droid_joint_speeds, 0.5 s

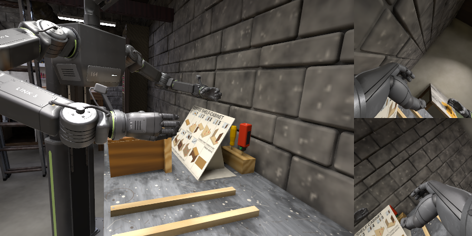R joints 43 65 -66 87 6 36 143, 544 -228 307, -1 99 -12, 100 1 6, 55, tips 12 6 104, 18 73 105, 3 73 106, -11 74 102, -23 75 92. L joints 25 65 -35 97 158 -31 -11, 536 228 357, 2 -99 -12, -100 -1 -6, 55, tips 13 -6 105, 18 -73 105, 4 -73 105, -10 -73 102, -23 -76 92. Torso joints 842. Base. Camera 777 -672 406, -40 90 -19, 91 41 5

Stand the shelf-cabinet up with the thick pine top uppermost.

[0.00, -0.01, 0.00, -0.01, 0.00, 0.00, 0.00, 0.32, 0.000, 0.000, 0.000, 0.000, 0.000, 0.000, 0.000, 0.000, 0.000, 0.000, 0.000, 0.000, 0.000, 0.000, 0.000, 0.01, 0.00, -0.01, -0.01, 0.00, 0.00, 0.00, 0.33, 0.000, 0.000, 0.000, 0.000, 0.000, 0.000, 0.000, 0.000, 0.000, 0.000, 0.000, 0.000, 0.000, 0.000, 0.000, 0.000, -0.069, -0.078, 0.380]
